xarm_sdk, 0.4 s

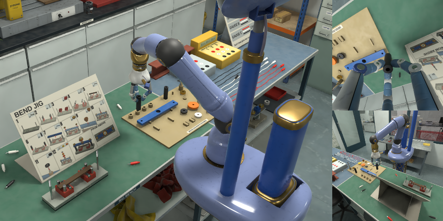R 518 -5 191, 1 -1 -100, 83 56 0, 15, tips 0 -15 147, 14 9 146, -13 8 146. Base. Camera -541 1114 1218, 51 -64 -58, -75 -66 5
arm.set_servo_cartesian([518.1, -4.9, 191.1, 179.9, 0.8, 124.0])
arm.set_gripper_position(91)
arm.move_thumb(0.0, -15.2, 146.6)
arm.move_index(14.4, 8.8, 145.8)
arm.move_middle(-12.6, 7.9, 146.0)
base.move(0.0, 0.0, 0.0)

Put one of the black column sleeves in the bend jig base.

arm.set_servo_cartesian([491.2, 109.7, 196.2, 180.1, 0.7, 140.2])
arm.set_gripper_position(4)
arm.move_thumb(0.0, -3.2, 140.6)
arm.move_index(2.3, -0.2, 138.8)
arm.move_middle(-0.6, -1.1, 139.1)
base.move(0.1, -0.2, 0.0)
